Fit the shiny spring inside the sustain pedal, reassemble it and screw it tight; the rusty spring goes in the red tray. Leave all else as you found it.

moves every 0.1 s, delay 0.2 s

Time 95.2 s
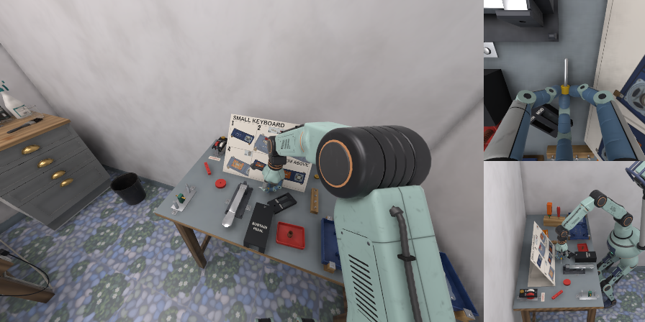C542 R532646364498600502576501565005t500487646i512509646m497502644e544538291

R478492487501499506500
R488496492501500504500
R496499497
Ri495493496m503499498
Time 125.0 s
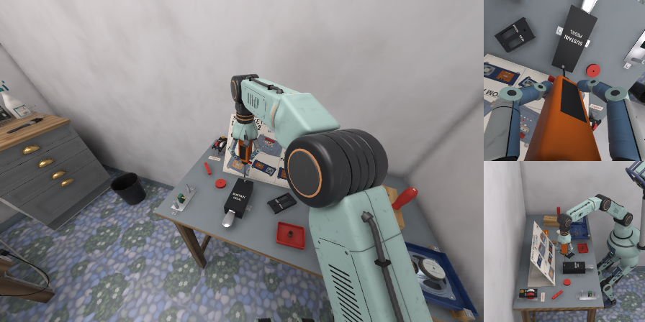C542 R503601371501600499412501547043t500471645i527515645m475514645e532539290

hold
hold
R501504499
R502509499
R502509499t500520492i472485485m524487488
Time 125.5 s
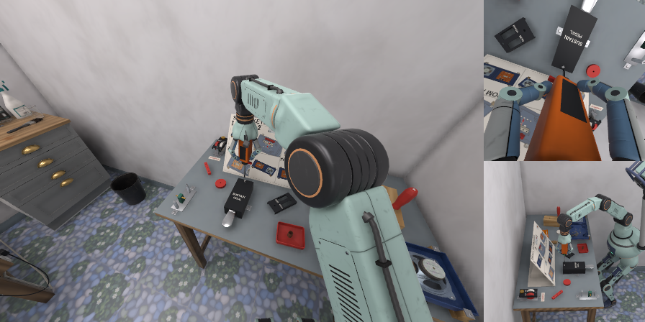C542 R503601371501600499412501547043t500471645i527515645m475514645e532539290

R501508499
R501506499
R500506500
R500506500
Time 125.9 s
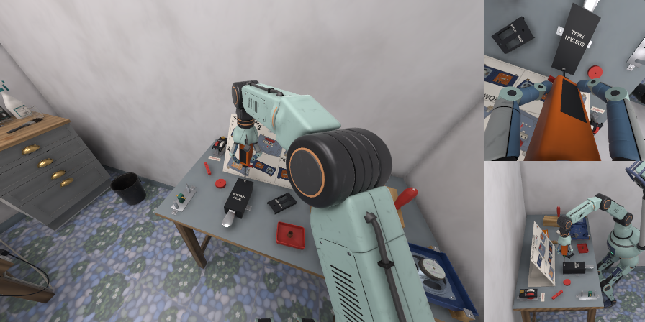C542 R504605371501600499412501547043t500471645i527516645m475514645e532539289

R500507500
R500508500
hold
hold
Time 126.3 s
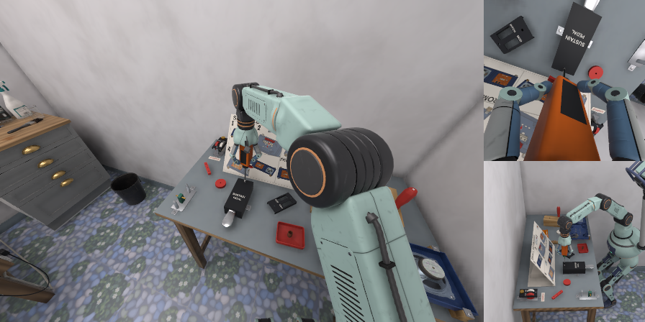C542 R504606371500600500412500547043t500471645i526516645m475514645e532539289

hold
hold
hold
R500508501
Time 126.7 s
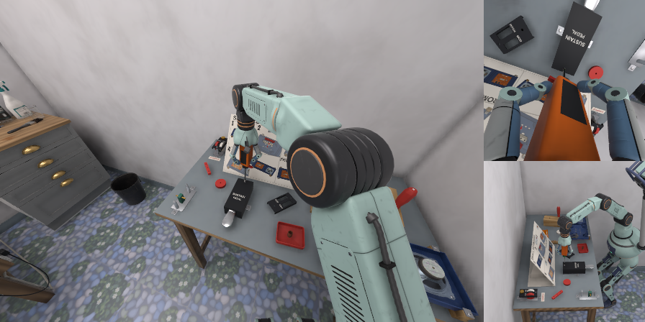C542 R504606371500600500412500547043t500471645i526516645m475514645e532539289

hold
hold
hold
hold
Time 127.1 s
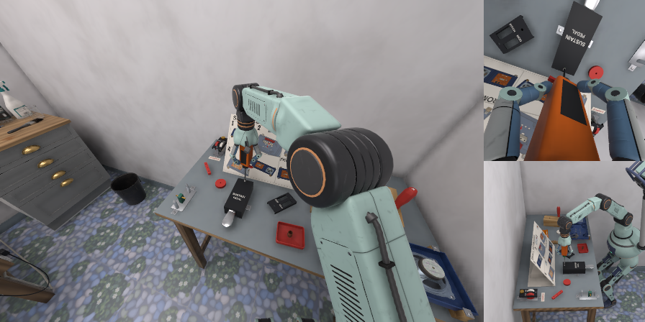C542 R504606371500600500412500547043t500471645i526516645m475514645e532539290

R499508500m526488487
hold
hold
hold
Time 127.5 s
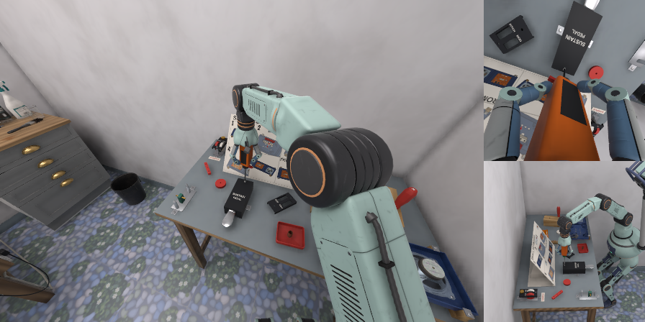C542 R504607371500600500412500547043t500471645i526516645m475514645e532539290

R500508500
hold
hold
hold
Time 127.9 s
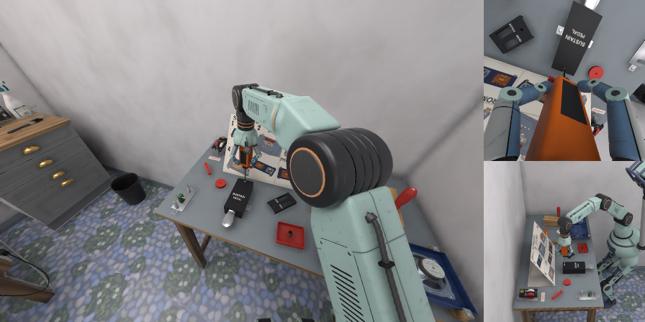C542 R504607371500600500412500547043t500471645i527516645m475514645e532539290

hold
R500508500
hold
hold
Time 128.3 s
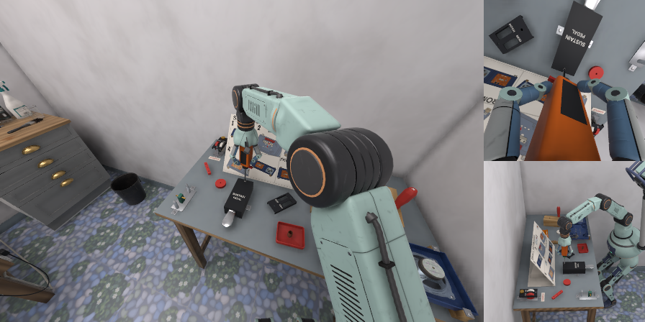C542 R504607371500600500412500547043t500471645i527516645m475514645e532539290

hold
hold
hold
Rm522487488
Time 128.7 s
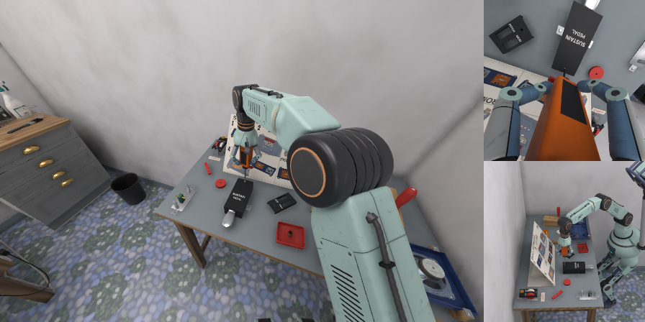C542 R504607371500600500412500547043t500471645i527515645m475514645e532539289

R499507500i469487485m520485489
Rt500518493i467489485m518484490
Ri466490485m516483491
hold
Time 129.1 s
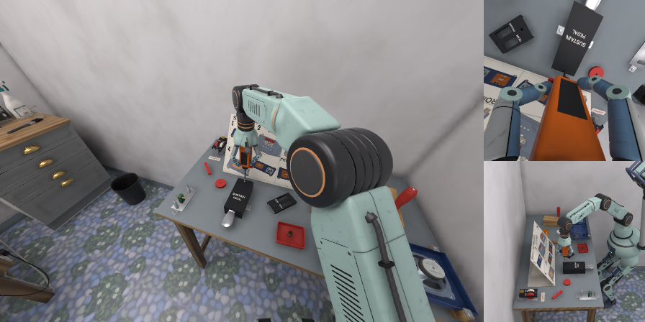C542 R504607371500600500411501546043t500472645i532513645m481518643e532539290

Ri463493485m512482492
hold
R500507500t500512496i472495491m509488495
Rt500504499i492499499m503496499
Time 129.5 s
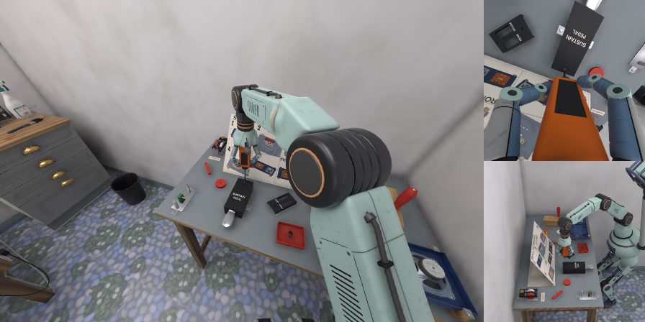C542 R504607371501600500411501545042t500472645i533511645m483517643e532539290

Rt500499500i501500500m499501500
Rt500498500i501501500
R500506500499501500500
R500501500499495500500
R500497500499490500500i499500500
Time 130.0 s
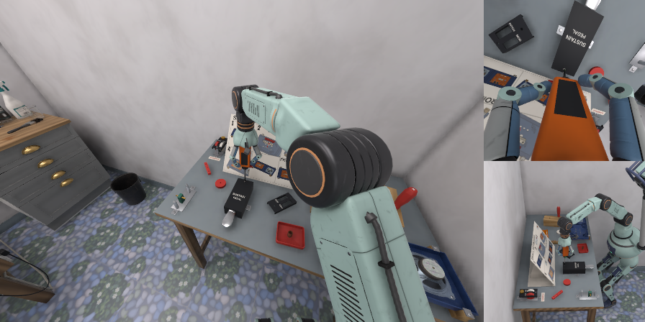C542 R504608371501600500411501546047t500470645i536512645m481518643e532539290

R500497500500488500500
R500497500500489500500
R500498500500490500500
R500500500500492500500t500501500i498499500
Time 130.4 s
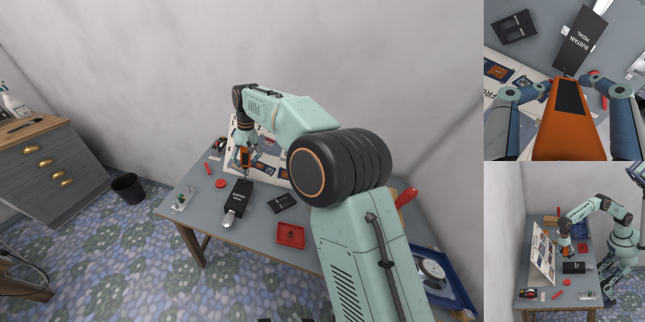C542 R504607371501600499406501533047t500469645i536512645m481518644e532539289

R500500500500496500500
hold
hold
Rt500502500i491503500m498494501
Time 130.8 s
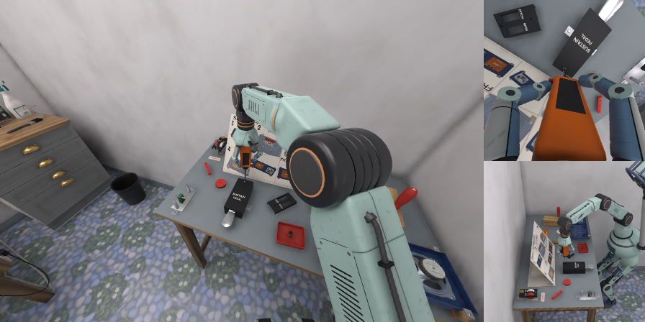C542 R504606371501600499403501524047t500470645i536512645m481518644e532539289

Rt500511497i479496495m509488496
Rt500520493i470489489m521483489
Rt500522491i472485487m527485485
Rt500521491i474484487m528487484
Rt500520491m527487485
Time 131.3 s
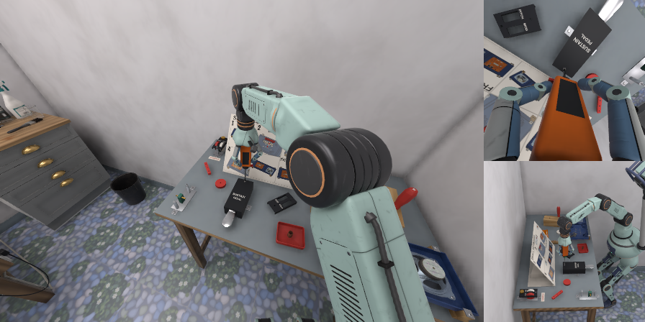C542 R504606371501600499403501524043t500471645i530515645m478514644e532539289

Ri474484488m525487486
Rt500519492i474485488m524487487
hold
Rt500518492m522488488
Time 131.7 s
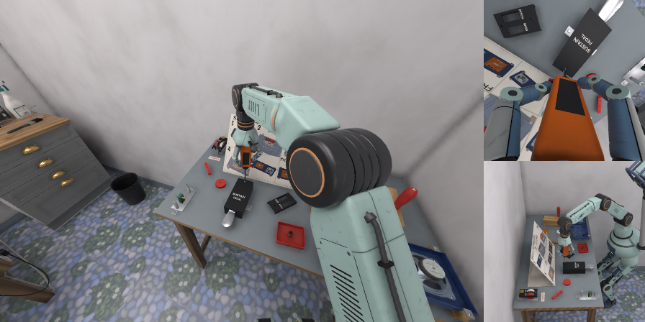C542 R504606371501600499403501524042t500472645i532513646m481515644e532539289

R500497500
R500492500t500517493i474487489m521488489
R500484500
R502478499m520489489
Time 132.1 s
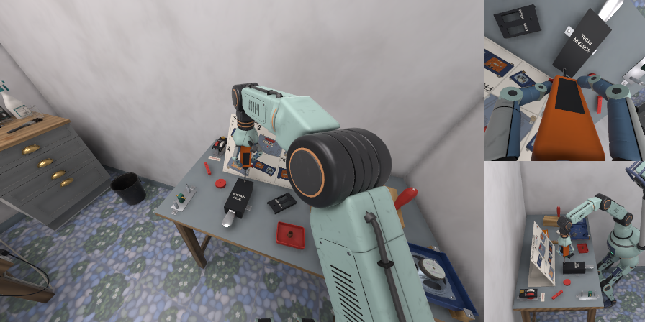C542 R504606371501600499403501524042t500472645i533512646m482515644e532539289

R511480498i474487489
R522485497500501500500
R534491495499502500500
R542497494499502500500
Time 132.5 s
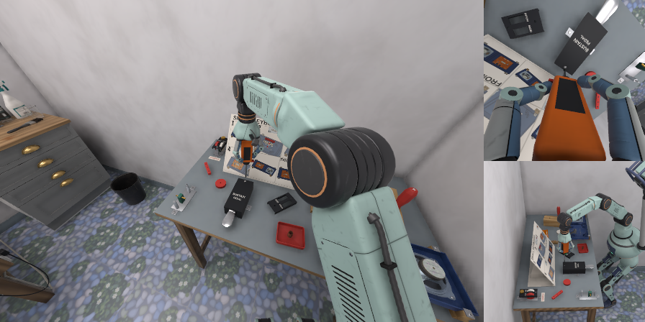C542 R506599370501600499403501524042t500472645i533512646m482516644e533538289

R545500494499502500500
R546500494499503500500t500516493i475487489m519489489
R546499494
R547499493500502500500
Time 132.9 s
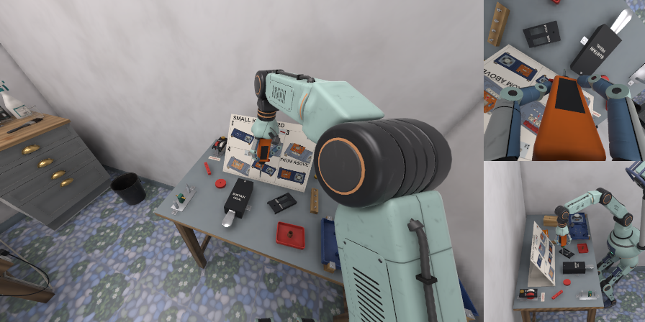C542 R523597368500600498404501527042t500472645i533512646m482516644e541532284

R546500493500503500500
R547499494499503499500
R546499494499502499500t500517493i473487488m519489489
R545500494499502500500
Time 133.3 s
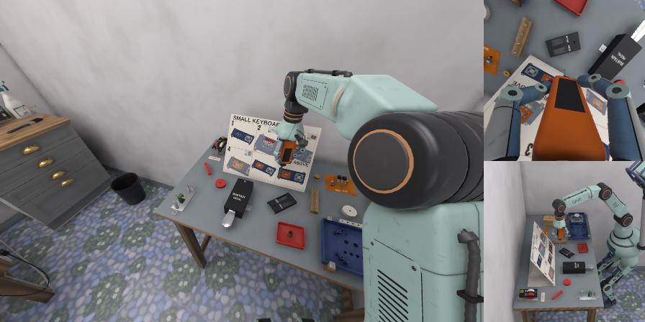C542 R543597365499600498405500531042t500472645i534511646m483516644e549527280

R545500494499502500500
R546500494499502499500
R546500494500503499500
R546500494500503500500
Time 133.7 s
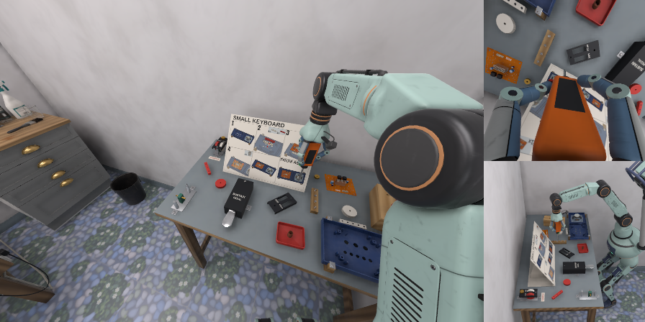C542 R564598362499600497406500534042t500472645i534511646m483516644e556526278

R546499494499502500500
R546499494499502499500
R545500493499502499500
R546500493499503500500
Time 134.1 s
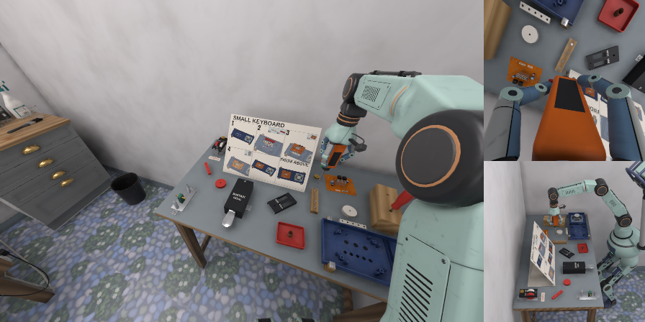C542 R584598360499600496407500538042t500472645i534511646m483517644e563527278

R546500494
R547499494500502499500
R546500494500503499500
R546500494499503500500
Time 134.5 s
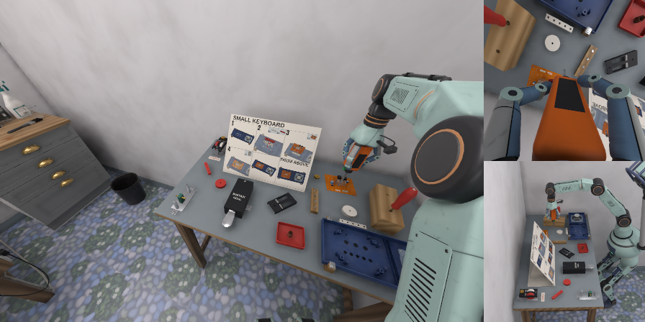C542 R604598357498600495409500541042t500472645i534511646m483517644e571530280

R546500494499502500500
R546500493499502499500
R545499493499502499500
R545499494500503500500
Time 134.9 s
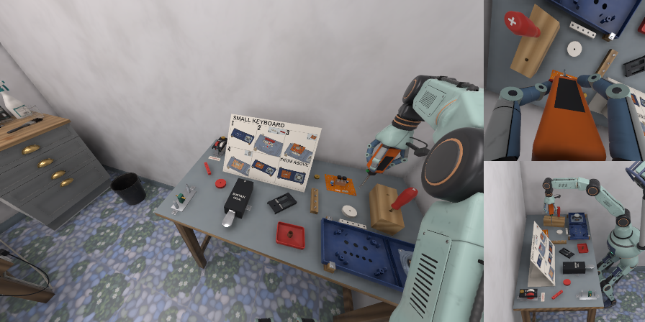C542 R625598354498600494410501544042t500472645i534511646m483517644e581536283

R546500494500503500500
R541501495
R524500497
R507499499500501499500
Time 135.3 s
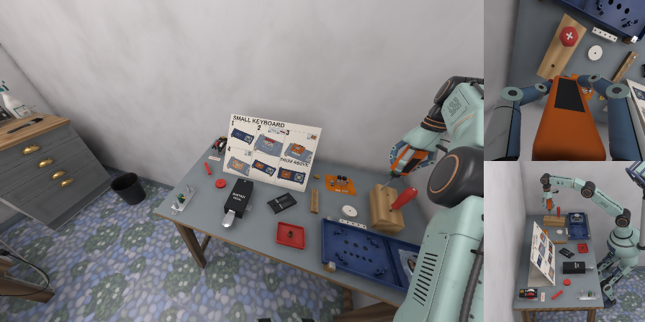C542 R645598351497600494412501548042t500472645i534511646m483517644e594548286

hold
hold
hold
hold
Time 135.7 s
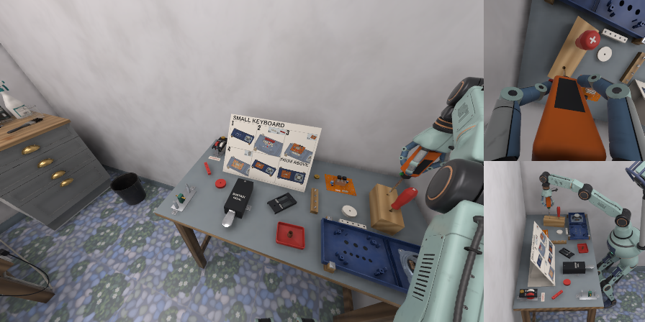C542 R652598350498600493413501549042t500472645i534511646m483517644e600554288

hold
hold
hold
R500500499500504500500
R500501498501509500500
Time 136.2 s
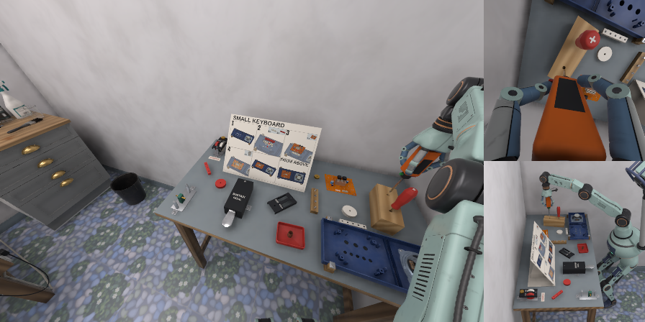C542 R651599350498600493413502549042t500472645i534511646m483517644e599554288

R500501497501511499500
R499500497501512499500
R499500498501512499500
R500501498501511499500
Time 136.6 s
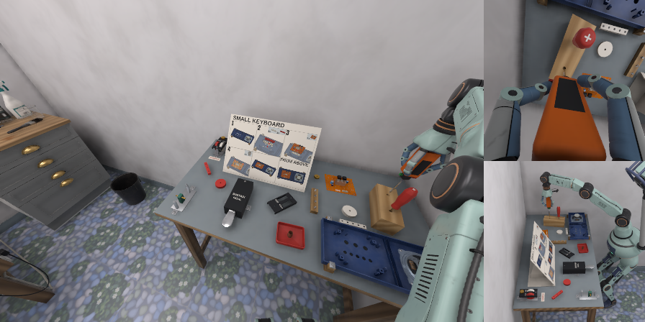C542 R651599349498600495420502560042t500472645i534511646m483517644e598551287

R500503498501508500500
R500505498500506500500
R500509499
R500511500
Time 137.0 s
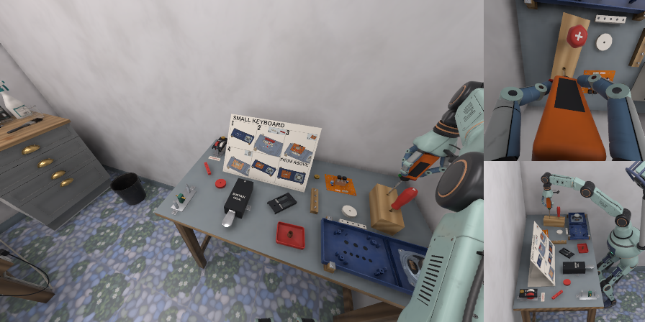C542 R651601349498600496430501571042t500472645i534511646m483517644e597548285

R500507499
hold
hold
hold
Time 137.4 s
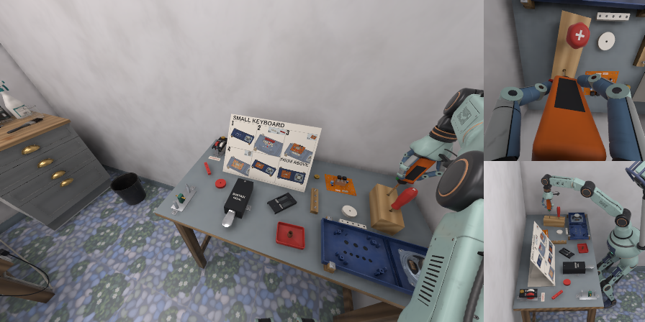C542 R651605348498600496431502572042t500472645i534511646m483517644e596547284

R500512500t500516494
R500525500
R500533501t500517493i470492489m516484490
R501532502t500519492i467491487m517482489
R499515500i467490487m519483488
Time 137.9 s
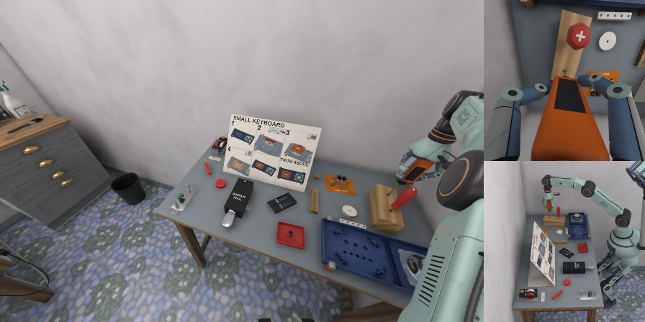C542 R652608348499600496431502572042t500472645i535510645m485517643e597547285

R499507499i470487487m522485486
R500503500i473486488m523486486
Rt500518492i474486488m523487487
hold
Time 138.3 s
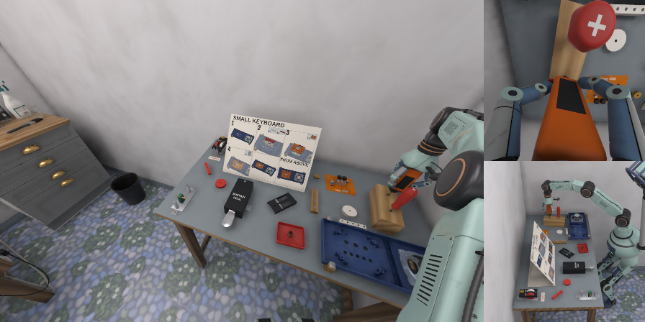C542 R651618348499600496431502572042t500472645i532513646m481514644e596548285

hold
hold
Rt500513495i480490492m517490491
Rt500505498i493496498m506496497
